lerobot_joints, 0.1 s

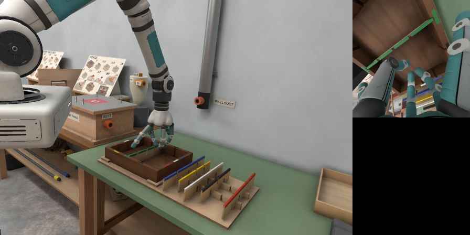R joints -35 43 105 -1 31 89, 486 299 100, 1 0 -100, 60 -80 1, 18, tips 0 -17 147, 112 -36 130, 10 14 147, -10 13 147, -113 -36 129. Torso joints 779. Camera 257 -583 456, 31 92 -25, 95 -29 8
{"j1.pos": -35.1, "j2.pos": 43.2, "j3.pos": 105.1, "j4.pos": -0.9, "j5.pos": 31.0, "j6.pos": 88.8, "grip.pos": 11, "thumb_x.pos": 0.0, "thumb_y.pos": -16.8, "thumb_z.pos": 146.7, "index_x.pos": 112.3, "index_y.pos": -36.4, "index_z.pos": 129.6, "middle_x.pos": 10.2, "middle_y.pos": 13.7, "middle_z.pos": 146.8, "ring_x.pos": -9.8, "ring_y.pos": 13.3, "ring_z.pos": 146.6, "little_x.pos": -112.8, "little_y.pos": -36.4, "little_z.pos": 129.0, "t1.pos": 779.0}

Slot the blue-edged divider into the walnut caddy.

{"j1.pos": -30.0, "j2.pos": 43.5, "j3.pos": 104.4, "j4.pos": -0.8, "j5.pos": 31.5, "j6.pos": 84.0, "grip.pos": 11, "thumb_x.pos": 0.0, "thumb_y.pos": -16.6, "thumb_z.pos": 146.8, "index_x.pos": 112.3, "index_y.pos": -37.0, "index_z.pos": 129.5, "middle_x.pos": 10.4, "middle_y.pos": 13.7, "middle_z.pos": 147.0, "ring_x.pos": -10.2, "ring_y.pos": 13.6, "ring_z.pos": 146.8, "little_x.pos": -112.2, "little_y.pos": -36.0, "little_z.pos": 129.2, "t1.pos": 779.0}
